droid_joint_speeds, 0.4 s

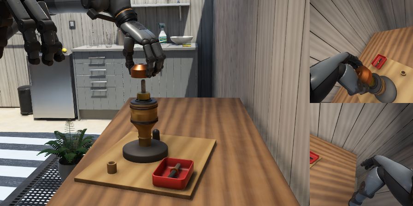R joints 100 50 -55 97 -104 99 -114, 506 10 352, 0 0 -100, 100 0 0, 96, tips 17 -13 122, 29 106 123, 6 107 125, -18 107 121. L joints 82 130 -76 127 109 -52 7, 460 436 258, 0 0 -100, -98 18 0, 51, tips 17 -15 124, 27 -82 125, 6 -82 125, -15 -76 121. Torso joints 641. Base. Camera 914 -341 398, -45 85 -25, 89 46 -2

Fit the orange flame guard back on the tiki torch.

[0.00, 0.00, 0.00, 0.00, 0.00, 0.00, 0.00, 0.00, 0.000, 0.000, 0.000, 0.000, 0.000, 0.000, 0.000, 0.000, 0.000, 0.000, 0.000, 0.000, -0.15, -0.01, -0.14, 0.07, -0.14, 0.27, 0.02, 0.62, 0.000, 0.000, 0.000, 0.000, 0.000, 0.000, 0.000, 0.000, 0.000, 0.000, 0.000, 0.000, 0.000, 0.000, 0.000, 0.000]
